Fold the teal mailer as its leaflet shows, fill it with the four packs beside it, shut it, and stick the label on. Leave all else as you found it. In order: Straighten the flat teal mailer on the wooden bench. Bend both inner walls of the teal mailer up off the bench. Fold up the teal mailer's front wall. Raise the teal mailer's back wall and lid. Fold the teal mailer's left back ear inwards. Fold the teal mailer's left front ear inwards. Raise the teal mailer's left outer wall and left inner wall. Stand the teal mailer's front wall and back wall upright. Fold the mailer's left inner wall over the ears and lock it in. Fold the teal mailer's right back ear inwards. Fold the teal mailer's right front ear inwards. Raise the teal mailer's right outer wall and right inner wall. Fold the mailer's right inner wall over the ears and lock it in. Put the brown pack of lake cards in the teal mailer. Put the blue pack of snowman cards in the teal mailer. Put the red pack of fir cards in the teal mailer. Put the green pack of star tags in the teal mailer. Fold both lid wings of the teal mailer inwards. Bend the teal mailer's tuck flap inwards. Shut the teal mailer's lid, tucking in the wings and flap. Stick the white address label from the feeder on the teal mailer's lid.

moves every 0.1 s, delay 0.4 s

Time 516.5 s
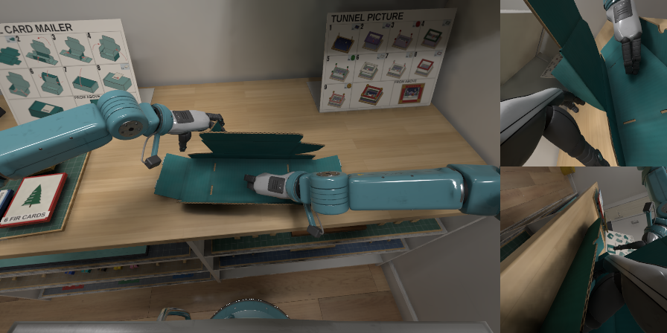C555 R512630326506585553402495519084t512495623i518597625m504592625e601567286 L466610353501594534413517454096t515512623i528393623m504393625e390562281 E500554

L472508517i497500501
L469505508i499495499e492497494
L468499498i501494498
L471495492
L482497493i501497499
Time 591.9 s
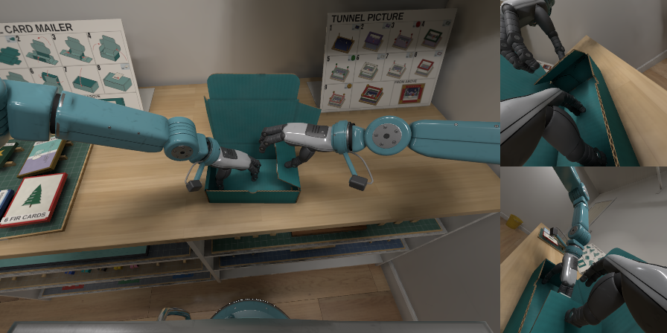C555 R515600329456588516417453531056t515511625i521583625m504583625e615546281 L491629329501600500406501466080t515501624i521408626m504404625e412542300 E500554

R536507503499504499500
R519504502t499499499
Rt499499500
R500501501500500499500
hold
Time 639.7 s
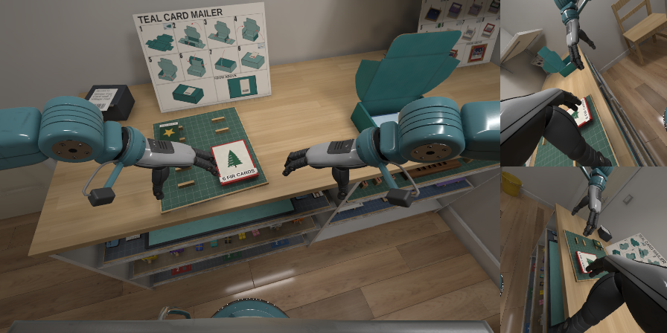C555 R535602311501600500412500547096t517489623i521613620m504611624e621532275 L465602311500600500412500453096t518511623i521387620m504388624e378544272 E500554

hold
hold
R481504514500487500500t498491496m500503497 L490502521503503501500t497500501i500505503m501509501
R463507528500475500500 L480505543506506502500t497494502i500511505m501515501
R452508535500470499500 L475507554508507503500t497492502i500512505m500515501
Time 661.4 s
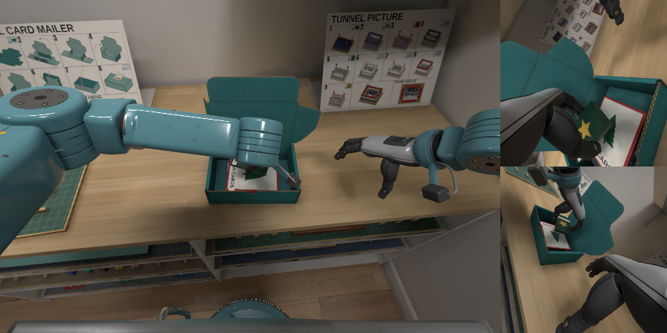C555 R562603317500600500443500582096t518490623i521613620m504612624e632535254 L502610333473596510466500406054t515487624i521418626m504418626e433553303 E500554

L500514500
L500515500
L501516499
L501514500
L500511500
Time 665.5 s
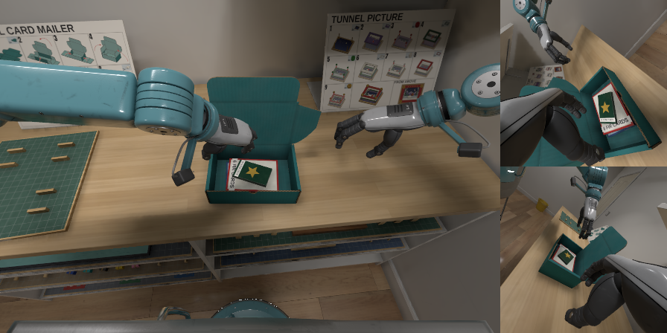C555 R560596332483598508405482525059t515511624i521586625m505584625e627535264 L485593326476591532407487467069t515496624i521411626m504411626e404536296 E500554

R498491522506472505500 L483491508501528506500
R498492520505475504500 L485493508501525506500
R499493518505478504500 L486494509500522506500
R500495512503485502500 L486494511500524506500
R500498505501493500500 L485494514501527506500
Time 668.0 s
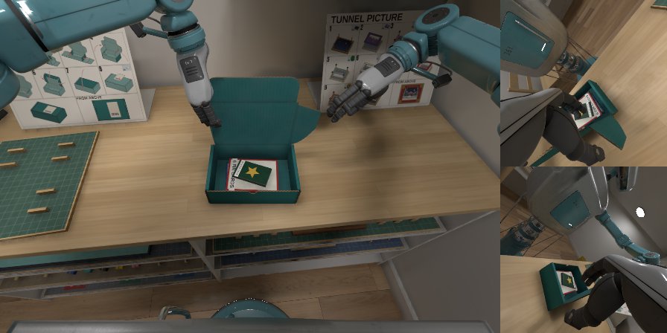C555 R553587350462593501423469444060t515509624i521584625m504584626e593543298 L476584352515588545480458588069t515495624i521412626m504412626e419530302 E500554

R471501501500504501500 L497508504498494494500t500496500m500503500
R478500501500508503500 L496501502494492491500t500495500i500503500
R488500500501512504500 L496497501491490489500t500490499i500507499m500504499
R496499499501514504500 L496496500489490489500t500487499i500509499m500505499
R500499499500510503500 L495496500488490490500t500502500i500498500m500500499
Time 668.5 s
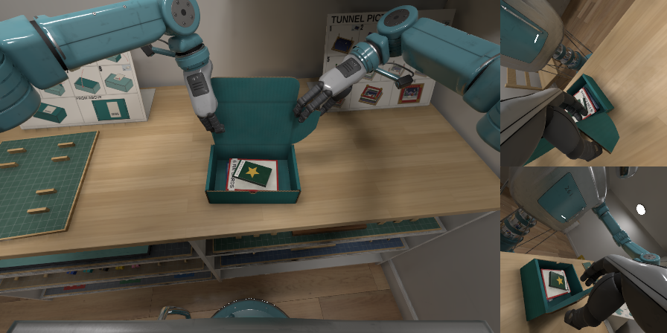C555 R535588351462593502422469445060t515509624i521584625m504584626e588544300 L477593355515587546475458587054t515488624i521420626m504419626e421535303 E500554

L495496500488490490500m500498500
L495496500488490490500t500510500
L495496500488490491500t500506500i500498500
L496496499488490492500t501504500e498503499
L497497498488489492500
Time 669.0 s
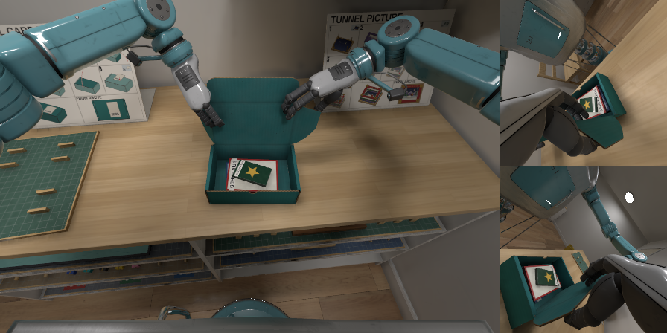C555 R530588351459591510415466460060t515509624i521584625m504584626e596546296 L475591355524591535456478587039t515478624i521427625m504423625e419540302 E500554

L496498498489488492500
L496499498489488492500t501499501
L496500497488488492500
L497500497488488492500t502498501
L497500496490487493500t501496500i500502500m500501500
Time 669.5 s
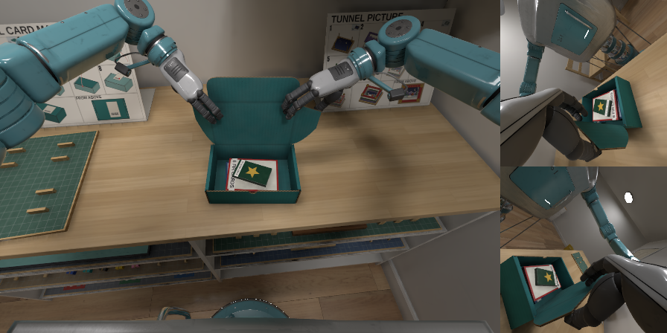C555 R530588351458590509415465461060t515509624i521584625m505584626e596546295 L473589354534592520438506578053t514489624i521421625m504421625e418543302 E500554

Rm499500499 L497500495491486494500t501492499i500505500m500502500
L497500495493485495500t501492499m500503500
L498500495495485496500i500503500m500502500e473504485
L499499496497490498500t500498500i500499500m500501500
L499500498499496499500t500501500m500499500
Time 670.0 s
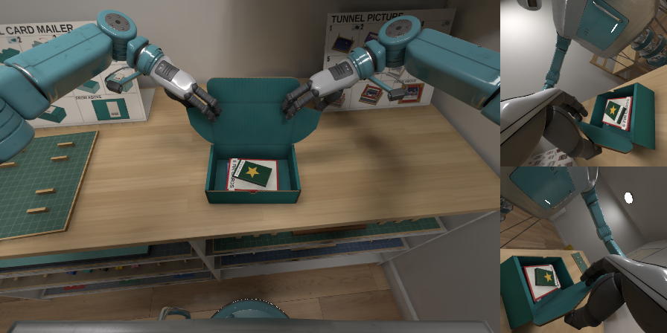C555 R530588351458590509415465460060t515509624i521584625m505584626e597546295 L471588352544589510424531557050t515487625i521422625m504421625e412548299 E500554

L500500500t500502500i500497500
Lt500502500
Lt500502500
Li500499500
Lt500502500e501506500
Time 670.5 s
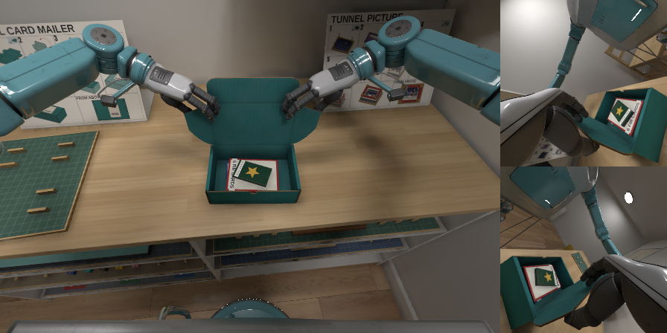C555 R530588351458590509415465460060t515509624i521584625m504585625e596547295 L471588350546588512417538540043t515481624i521424625m504422625e402550294 E500554

Lm500499500e502512499
Li500499500e504515498
Le505516498
Le506516498
Rm501500501 Le506514499
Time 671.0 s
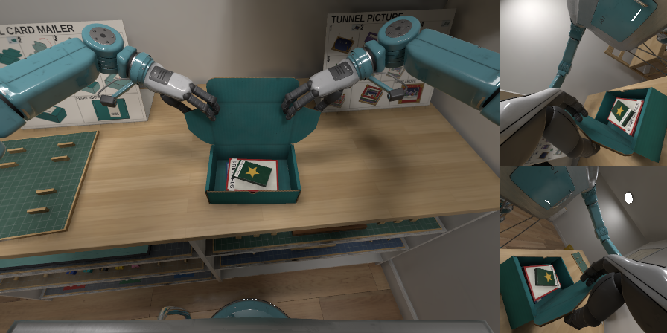C555 R530588351458590509415465460060t515509624i521584625m504585625e596547295 L471588350546588512417538540047t515484624i521422625m504422625e402551293 E500554

hold
hold
hold
Re500506499
Re500511498
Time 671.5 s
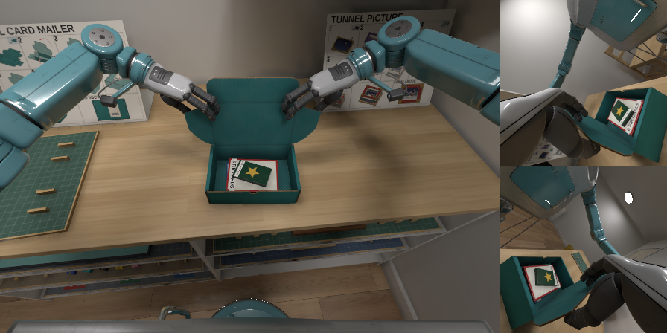C555 R530588351458590509415465460060t515509624i521584625m504585625e596547295 L471588350546588512417538540048t514485624i521421625m504421625e404559292 E500554

Re499514498
Re497515498
Re496515498
Re495515498
hold
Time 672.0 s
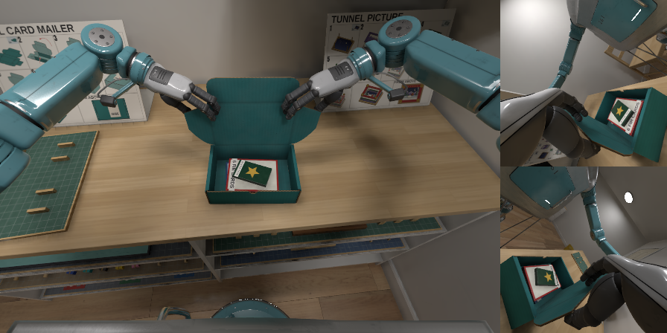C555 R530588351458590509415465461060t515509624i521584625m505585626e596549295 L471588350546588512417538540049t514485624i521421625m504421625e404559292 E500554

hold
hold
R499499497500508502500 L501499497499492499500t501501500
R499499494500515504500 L502498494498484498500t501502500i500498500m500498500
R499498491500518505500m499500499 L502497492498480498500t501504500i500496500m500496500
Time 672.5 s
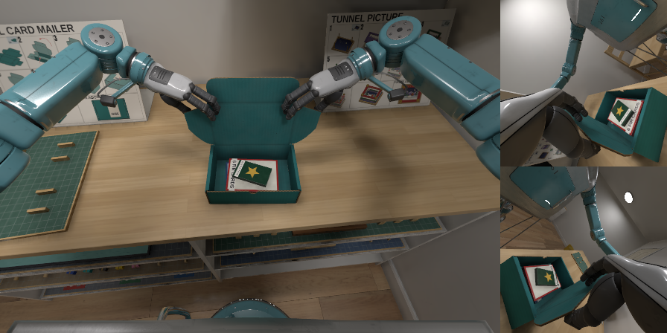C555 R530588351459590509415465461060t515509624i521584625m505585626e594556294 L471588350546588512417538540049t514485624i521421625m504421625e404559292 E500554

R499498491500518506500 L502497492498480498500t501505500i500495500m500495500
R498499492500518506500 L503498493498481496500t501505500
R497499492500518505500t502501500 L503499493499481495500m499497500
R496499493500518505500 L504499493500481495500t501503500
R496499494500518505500t503501500 L505499493500481495500
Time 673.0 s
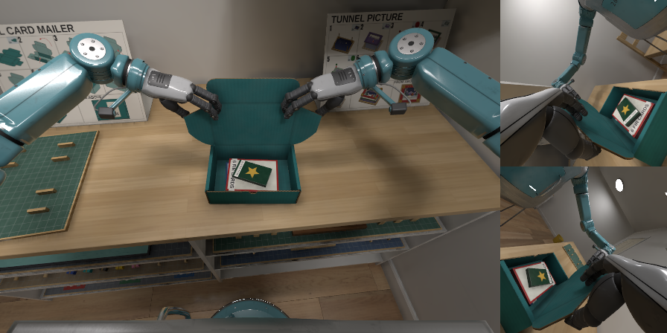C555 R529587349457588518411461479061t514509624i521584625m505585625e603559288 L471587348544587520411540520054t514487624i521419625m504418625e397562287 E500554

R495499495500519505500t504502500m498500500 L506499493500481495500
R493499495500518505500 L508499494500482495500t502500501
R491499495500516505500t505501501m498501501 L510499495500484495500m501500500
R490499496500515505500 L513499494500487496500t503498501m501501500
R487499495500513504500t506501501m499503501 L515499495500489496500
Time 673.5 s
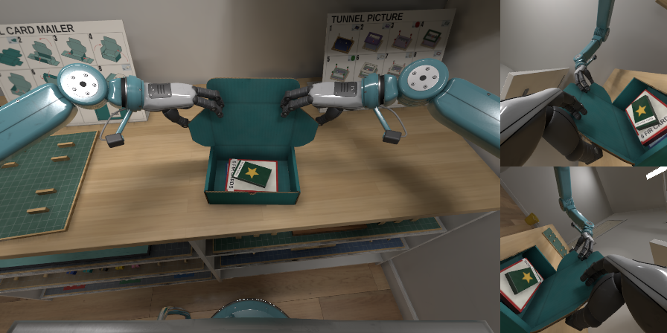C555 R528587346458585532412453508060t513509624i521584625m505584625e614560277 L473587345541584534413548488062t514492624i521416625m504415625e386563276 E500554

R482498496500510504500m499504501 L519499498500493497500t503497500
R484499497499505502500t505503500 L515500501500498499500t503496500
R497501500499498499500t502502500i500499500m500499500 L501501501500504502500
R510502502499492497500t500506500i500496500m501496500e505482502 L486501501500509503500t503496500
R516501504500489497500t499507500i500495500m501495499e505485500 L480501502500511503500t502496500e491483497
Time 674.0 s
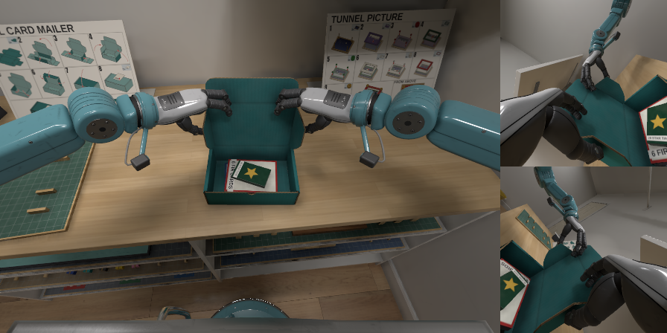C555 R523586344461582543420447528060t514508625i521584625m503582625e618557274 L479586343538581544421553469063t514493625i521416625m504415625e383563273 E500554

R514501505500487497500t499501500i500501500m501502500 L483501505499513503500e498498499
R511501505500484496500 L488501505499516504500t500497499
R509501505500482496500t499497499 L491500505500517504500
R508500506500482496500 L492500505500517504500t499499499
R506500506500483496500 L494501505500517504500t499500500
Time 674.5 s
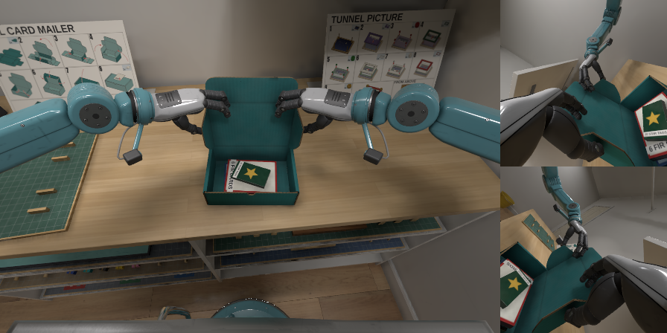C555 R524586343460582540418449524055t516511625i521581625m504581625e618555275 L478586343539582541418551476060t517491625i521416625m505416625e383559274 E500554

R505501506500483495500 L495501506500516504500t498502500
R505501506500483495500 L496501506500516505500
R504500505500486496500 L496500505500514504500
R502500503500493498500 L498500503500508502500
R500501500500498499500
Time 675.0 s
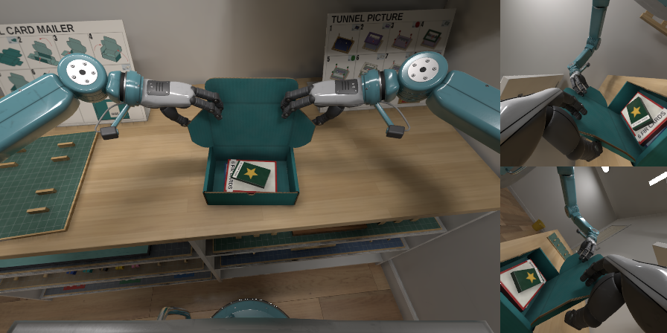C555 R528586346456586526411455495060t515509624i521584625m504584626e613559279 L472587345544586526410544504058t516488624i521416625m505416625e388562278 E500554

hold
hold
R506490497e507492497 L493491497
R515482494 L485482494
R526482495 L474480494e484487490
